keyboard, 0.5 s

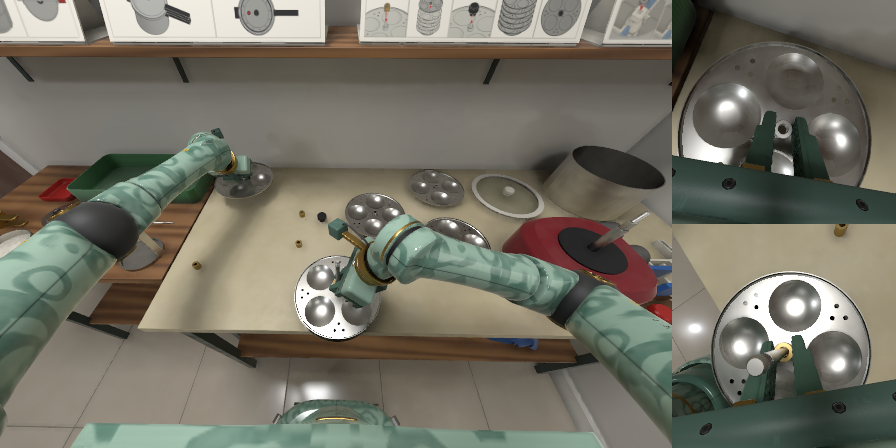R 4 435 206, -44 88 18, 37 0 93, 17. L -308 467 602, -3 81 59, 100 -1 6, 17. Base. Camera 541, 0 77 64, 100 0 0

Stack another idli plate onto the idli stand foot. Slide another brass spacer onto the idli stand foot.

R> f17 z29 L> x17
